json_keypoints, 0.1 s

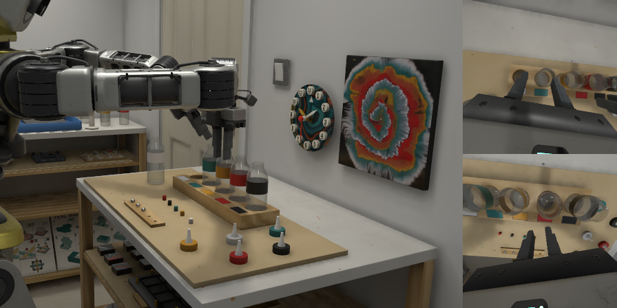R 520 -145 167, 0 0 -100, 13 -99 0, 22. L 583 14 190, 52 -16 -84, -30 -95 0, 47. Base. Camera -306 -1143 448, 64 74 -21, 76 -65 3
{"right": {"points": [519.8, -145.6, 287.0, 517.7, -124.3, 167.0, 523.0, -166.4, 167.0]}, "left": {"points": [521.0, 34.1, 291.1, 573.1, -17.6, 190.3, 593.1, 46.5, 190.2]}, "base": [0.0, 0.0, 0.000]}

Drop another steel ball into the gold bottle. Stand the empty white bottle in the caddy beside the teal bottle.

{"right": {"points": [477.8, -121.7, 260.0, 474.1, -100.4, 140.1, 480.6, -142.4, 140.0]}, "left": {"points": [507.1, 70.4, 297.4, 563.0, 23.4, 196.5, 577.5, 88.9, 196.3]}}
